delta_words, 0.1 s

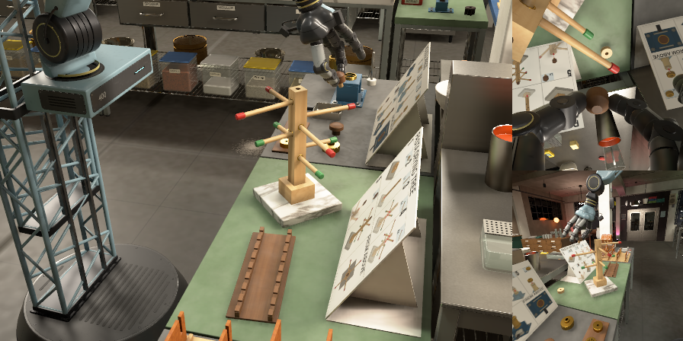R 188 510 1345, 38 92 -1, 45 -17 88, 23, tips 0 -25 175, 30 95 176, 0 22 177, -30 95 176. Camera 872, -1 50 86, 100 2 0

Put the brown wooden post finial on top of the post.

R left 33 up 12 near 12 tipnear 5 ccw 18 tipleft 3 close 15t500518494i500500500m500473488r500500500
